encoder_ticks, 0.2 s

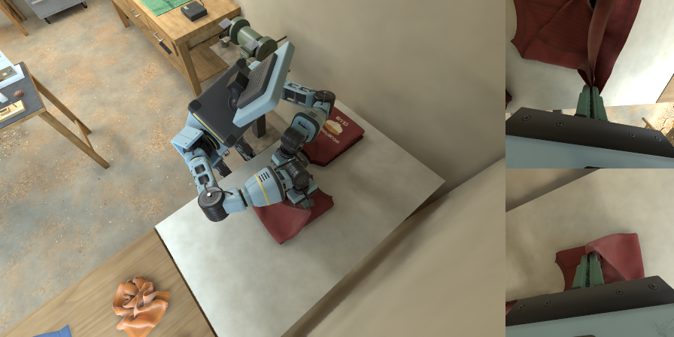R joints 142 33 -97 95 -90 86 -99, 589 -158 227, 33 -4 -94, -32 -94 -8, 3. L joints 128 5 -74 94 104 -92 72, 409 -92 231, -9 -24 -97, -32 -91 26, 3. Torso joints 357. Base. Camera 691 -530 1215, -34 34 -88, 79 61 -7
3668,2418,943,3126,1029,3024,926,3,3506,2107,1210,3113,3230,1001,2872,3,357,0,0,2048

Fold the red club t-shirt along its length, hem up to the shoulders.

3672,2456,942,3154,1025,3032,937,0,3507,2074,1210,3083,3228,997,2846,0,357,0,0,2071
